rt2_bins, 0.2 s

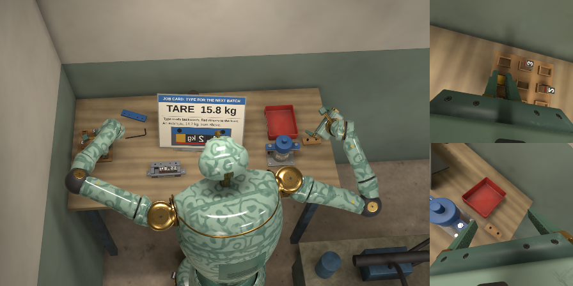R 352 -471 196, 71 9 -70, 51 -75 42, 110. L 538 453 49, 10 55 -83, 98 -19 0, 16. Base. Camera -527 264 1841, 47 -16 -87, -28 -96 2

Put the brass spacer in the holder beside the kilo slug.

0 128 128 128 128 128 128 0 124 122 151 128 128 128 236 128 128 128
